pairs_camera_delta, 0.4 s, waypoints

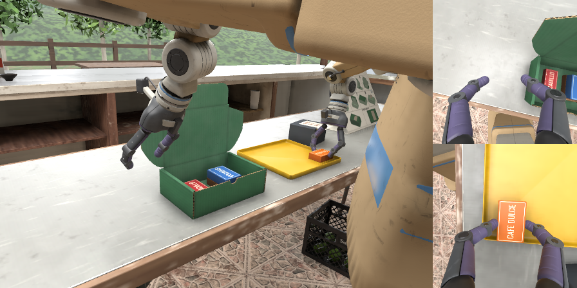R 379 30 1055, -24 97 7, -62 -21 75, 44, tips 0 -20 146, 0 42 146. L -144 26 613, -44 68 59, 60 -27 75, 58, tips 0 37 146, 0 -37 147. Base. Camera 1183, 4 -95 -32

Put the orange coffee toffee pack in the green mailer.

R: position x=-10 y=-3 z=+5 rotation rx=+0.0 ry=-0.1 rz=+0.2 grip=+5 thumb thumb_x=+0 thumb_y=-4 thumb_z=+0 index index_x=+0 index_y=+3 index_z=+0 | L: position x=+0 y=+0 z=+0 rotation rx=+0.7 ry=-0.3 rz=+0.5 grip=+1 index index_x=+0 index_y=-1 index_z=+0 | base forward=+0 left=+0 turn_left=+0.1
